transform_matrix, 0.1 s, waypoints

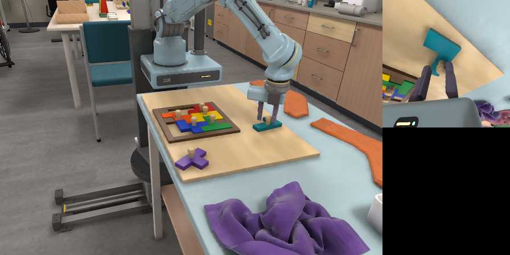R 699 141 46, 0 0 -100, 64 77 0, 30. Camera 1371 -343 437, -83 29 -47, 32 95 1
matrix: -0.769 0.639 0.002 0.699 0.639 0.769 0.003 0.141 0.000 0.003 -1.000 0.046; gripper: 0.030

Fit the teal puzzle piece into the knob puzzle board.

matrix: -0.772 0.636 -0.004 0.699 0.636 0.772 0.004 0.141 0.005 0.001 -1.000 0.046; gripper: 0.000
